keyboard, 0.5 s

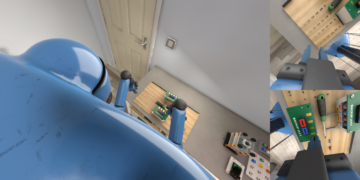R 282 752 200, 2 100 6, 66 -6 75, 4. L 8 719 389, 32 95 -2, -5 0 -100, 30. Base. Camera 874, 0 88 48, 100 0 0

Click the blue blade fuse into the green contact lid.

R> a37 f1 k3 q1 j1 x4
